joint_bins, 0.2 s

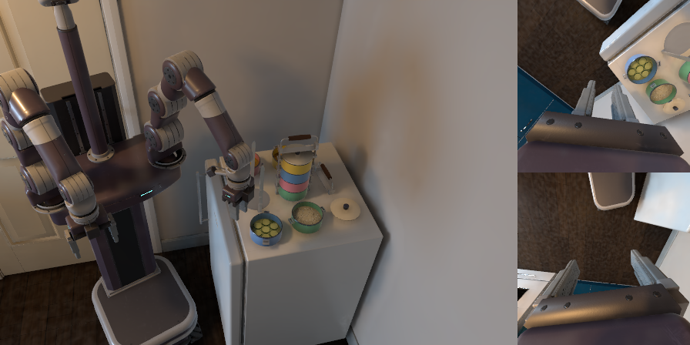R joints -11 -4 13 126 0 45 11, 322 -137 283, 0 0 -100, 0 100 0, 94. L joints 14 15 5 115 0 43 8, 402 271 259, 3 0 -100, -37 93 -1, 31. Torso joints 790. Base. Camera 1173 -200 1303, -59 41 -70, 54 84 4

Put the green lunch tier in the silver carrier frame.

128 128 128 128 128 128 128 255 153 145 132 115 127 118 143 85 128 128 128 128
